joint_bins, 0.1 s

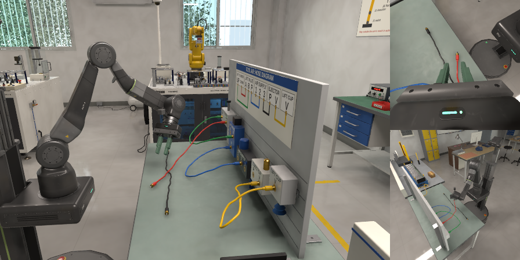R joints -21 38 86 -26 87 146, 499 3 130, -28 -57 -77, -90 45 0, 28. Torso joints 394. Base. Camera 542 -1083 570, 9 95 -31, 100 -9 0

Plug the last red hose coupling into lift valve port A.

130 131 133 127 120 131 65 128 128 128 128
